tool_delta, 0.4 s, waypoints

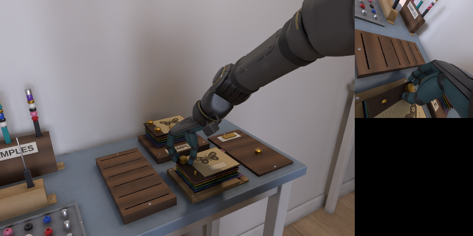R 8 340 540, 1 100 0, -86 1 51, 25, tips 12 21 105, 20 58 105, 6 58 105. Base. Camera 399, -1 40 92, 100 2 0

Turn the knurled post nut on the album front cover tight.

R499501500499499390500t500500500i500501500m500500500
